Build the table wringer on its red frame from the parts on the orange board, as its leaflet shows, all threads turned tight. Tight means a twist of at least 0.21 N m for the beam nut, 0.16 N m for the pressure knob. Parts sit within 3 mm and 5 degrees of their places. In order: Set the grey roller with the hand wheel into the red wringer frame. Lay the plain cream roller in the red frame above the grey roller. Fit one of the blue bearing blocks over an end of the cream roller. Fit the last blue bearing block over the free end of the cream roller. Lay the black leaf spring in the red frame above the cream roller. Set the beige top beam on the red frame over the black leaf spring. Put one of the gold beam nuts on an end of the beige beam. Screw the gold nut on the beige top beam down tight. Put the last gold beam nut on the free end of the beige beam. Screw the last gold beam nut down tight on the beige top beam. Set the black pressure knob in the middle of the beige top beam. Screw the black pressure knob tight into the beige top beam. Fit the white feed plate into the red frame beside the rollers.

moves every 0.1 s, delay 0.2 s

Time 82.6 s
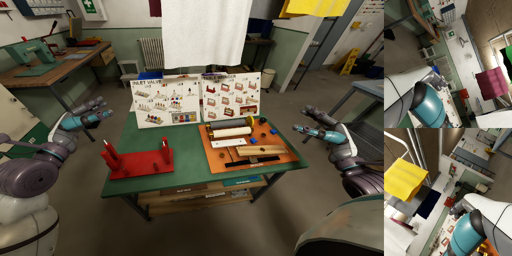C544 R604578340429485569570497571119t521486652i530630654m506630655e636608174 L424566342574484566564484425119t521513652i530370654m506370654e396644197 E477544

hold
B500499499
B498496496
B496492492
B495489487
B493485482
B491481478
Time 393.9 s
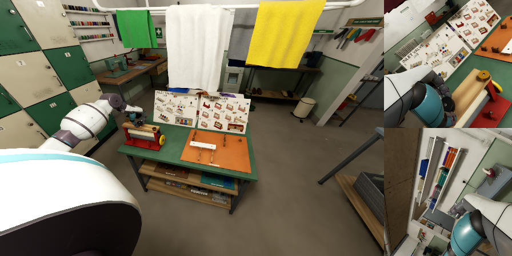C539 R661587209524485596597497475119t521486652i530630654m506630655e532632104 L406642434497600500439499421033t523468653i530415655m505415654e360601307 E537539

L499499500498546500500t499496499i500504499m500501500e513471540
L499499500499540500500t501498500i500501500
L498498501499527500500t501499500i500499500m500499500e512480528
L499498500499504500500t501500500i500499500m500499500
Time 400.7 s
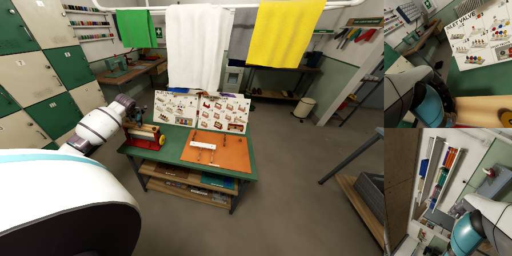C539 R661587208524485596597497475119t521486652i530630654m506630655e532632104 L406642434497600499509499400033t522468653i530415655m506415654e364608305 E537539

L499498499500543498500t500490498i499509498m500503499
L499498499500542498500t500491498i500508498
L499499499500542499500t499492498i500507498m500502499
L499499498499543499500t498493498
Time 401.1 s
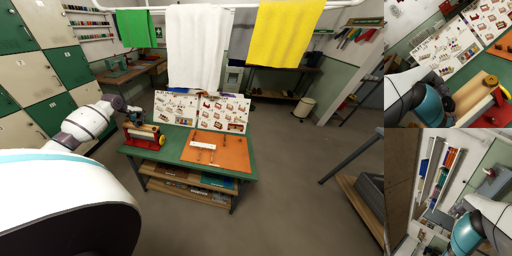C539 R661587208524485596597497475119t521486652i530630654m506630655e532632104 L406642434498600500455499411034t523468653i530414655m505415654e360602305 E537539

L499498499499545499500t496493498
L499499500498546499500t497493498m501503499e512471539
L498499501499541500500t499497500i500503500m501502500
L497498502499533500500t500501500i500498500m500501500
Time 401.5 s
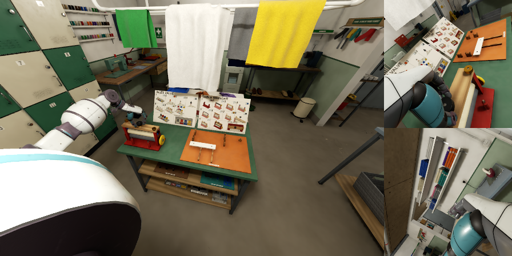C539 R661587208525485596597497475119t521486652i530630654m506630655e532632104 L406642434498600501411499454033t524468653i530414654m505414654e362595314 E537539

L498498501499516500500i500498500m500499500e508486518
L499498500499499500500t499501500i500499500
L500498499500488500500t500501500i500499500m500499500
L500498499500486499500t500503500i500498500m500498500
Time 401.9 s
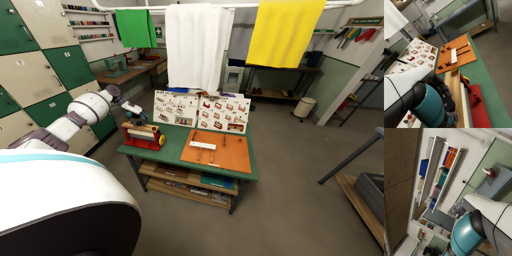C539 R661587208525485596597497475119t521486652i530630654m506630655e532632104 L405641434498600500401498486037t525469653i530412655m505413654e366587324 E537539

L500499500500490500500t500503500i500497500m500497500
Li500497500m500497499
L500501500500499500500i500499500m500499499
L500500500t498502500
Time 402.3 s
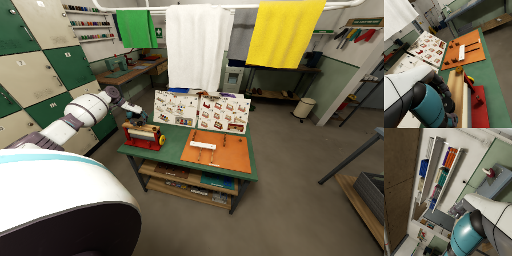C539 R661587209525485596597497475119t521486652i530630654m506630655e532632105 L405641434498600500404499473042t525472653i530410655m505410655e364588322 E537539

Lm500500501
L499499500500492499500t497502500
L499499501500481499500
L499500500500470499500m501500500
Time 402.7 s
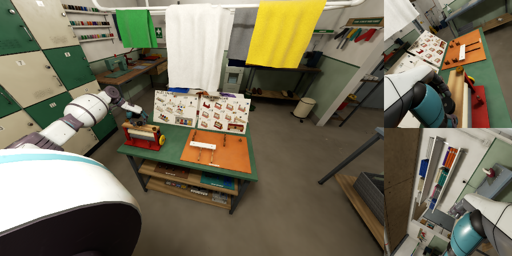C539 R661587208525485596597497475119t521486652i530630654m506630655e532632104 L405641434499600500404499472044t523473653i530409655m505409654e364588321 E537539

L500499500500463500500
L500500499500460500500
L501499500501459500500e495521474
L501500500501459500500e503528479
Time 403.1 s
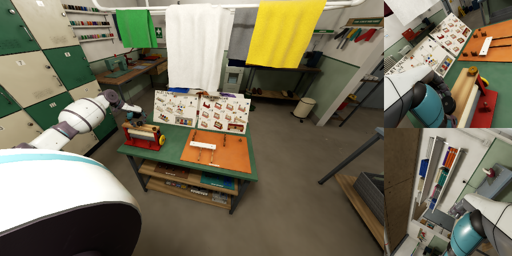C539 R661587208524485596597497475119t521486652i530630654m506630655e532632104 L405641434499600499426499433045t522474653i530409655m506409655e360593313 E537539

L502501500501458500500
L502501500501458501500
L501502500501462501500t500497500i500504500m500504500
L501501501501468501500i500502500m500501500
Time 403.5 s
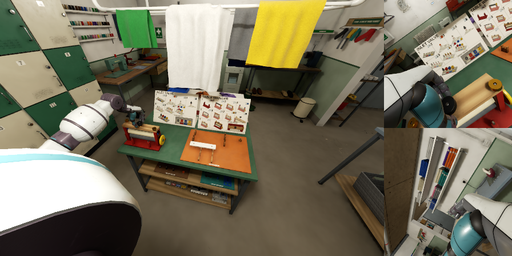C539 R661587209525485596597497475119t521486652i530630654m506630655e532633104 L405641434501600499477499403045t522474653i530409655m506409655e360601304 E537539

L501501501500478501500t500489499i500508499m500504499
L501501500500489501500t501478495i499514497m500506498
Lt503468490i499521494m500511496
Li499520494
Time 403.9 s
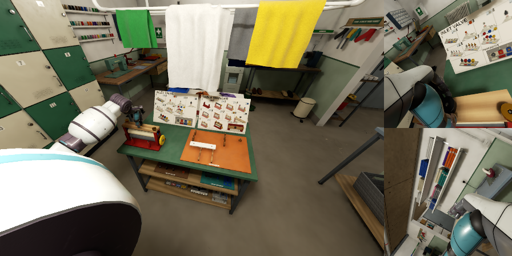C539 R661587209525485596597497475119t521486652i530630654m506630655e532633104 L406641434501600500516500401037t521469653i530413655m506412654e362605305 E537539

L499500500500508501500t504469490i499524493m500510497
L499500500500520500500
L499500500500529500500
L499500500500532500500t501470490i500523493m501507498
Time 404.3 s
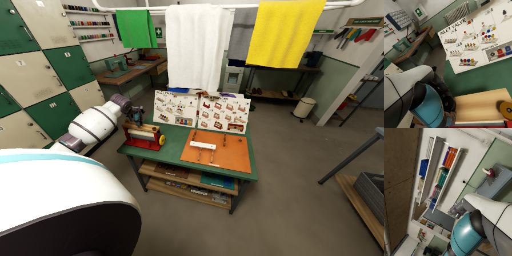C539 R661587208525485596597497475119t521486652i530630654m506630655e532632104 L406641434500600500505500400032t524467652i529413654m505417653e361605304 E537539

L500500500500526500500t498472491i500523494
L500500500500514499500t497474491i500522494m501506498
Lt494475492m501505499
Lt492476493i501521495m501504499
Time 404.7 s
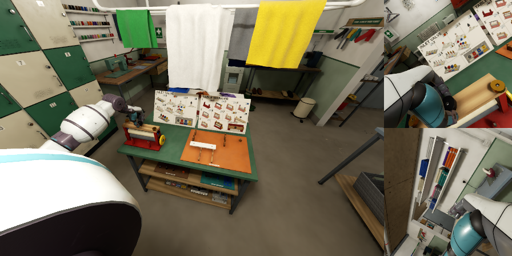C539 R661587209524485596597497475119t521486652i530630654m506630655e532632104 L405641434499600500473500404031t528466653i529413654m505418653e359601304 E537539

Lt492477493i501520495
Lt495488497i501510498m501502499
Lt501500500i499500500m500500499
Lt500501500m500499500
Li499499500
Lt499500500m500499500
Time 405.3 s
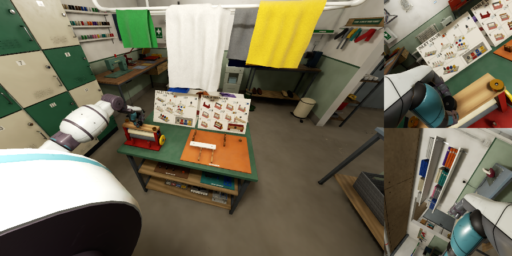C539 R661587209525485596597497475119t521486652i530630654m506630655e532632104 L405641434500600500472500404034t529468653i529411655m505417653e359601304 E537539

Lt499501500i500499500m500499500
Lt499505500i500495500m500495500
Lt496509500i501493499m501491500
Lt494508500i501495499m501490500
Li501499500m501495501
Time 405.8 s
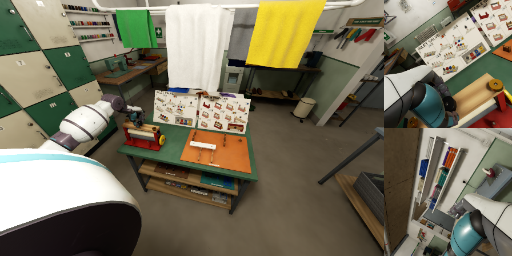C539 R661587209525485596597497475119t521486652i530630654m506630655e532632104 L405641434500600500471500404041t528471653i528408655m505413654e359601304 E537539

Li501502500
Lt498500500
L500492500i500502500m500501500
L500479500
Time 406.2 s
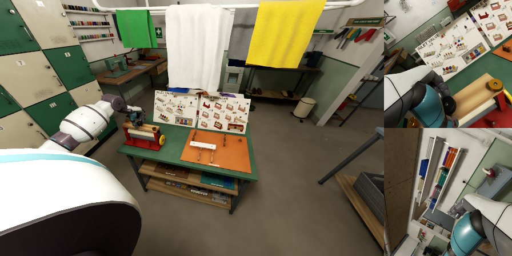C539 R661587209525485596597497475119t521486652i530630654m506630655e532632104 L405641434500600500471500404052t523477653i530406654m506406655e359601304 E537539

L501467501502497500500
L501462502506492500500
L502463507509488500500
L504467515510486500500
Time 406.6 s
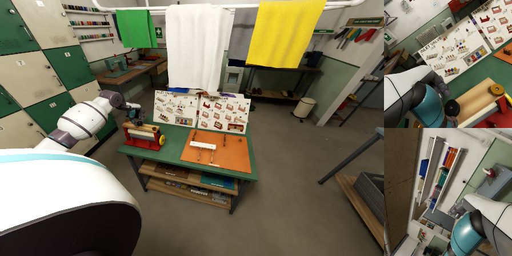C539 R661587209525485596597497475119t521486652i530630654m506630655e532632104 L406634434500600501472501404050t522477653i530407654m506406654e359600304 E537539

L506472522511485500500
L508478527511484500500
L508483530511484500500
L509486533512485500500e510496520
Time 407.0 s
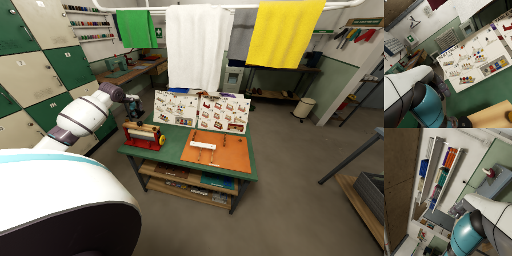C539 R661587209525485596597497475119t521486652i530630654m506630655e532633105 L407619441499599515491515401050t522477653i530407654m506406654e360600307 E537539

L508490530511487500500
L507495524508489500500
L505497516506493500500
L502499508
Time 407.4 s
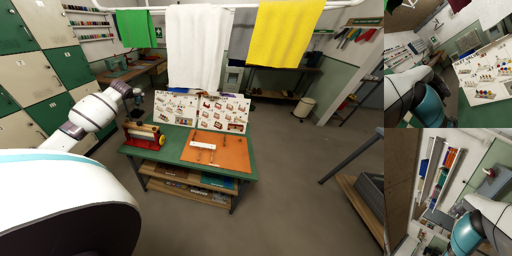C539 R661587208525485596597497475119t521486652i530630654m506630655e532632104 L410613455495595530514530406050t522477653i530407654m506407654e365598316 E537539

hold
hold
hold
B500501501
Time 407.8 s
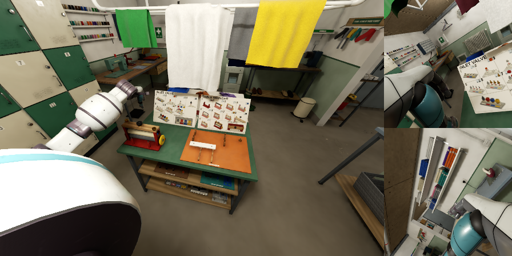C539 R661587208525485596597497475119t521486652i530630654m506630655e532632104 L411612458493594533518534408050t522477653i530407654m506407654e366599317 E537539

B498505505
B495510511
L498501500 B492515516
B489520522
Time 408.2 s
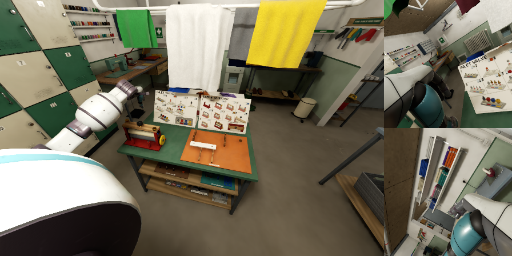C539 R660587208525485596597498475119t521486652i530630654m506630655e531632104 L411612458493594533518534408050t522477653i530407654m506407654e365599317 E537539

B486525526
B484529531
B483532534
B482534537
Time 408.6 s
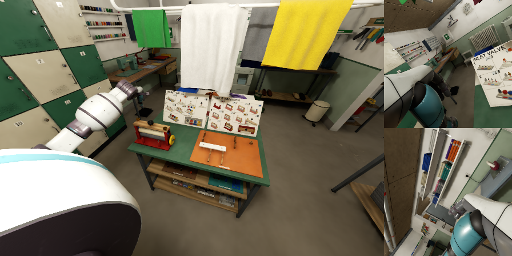C539 R661587208524485596597497475119t521486652i530630654m506630655e531632105 L411612458493594534518534408050t522477653i530407654m506407654e363599316 E537539

B480536539
B479537541
B479538541
B480537541
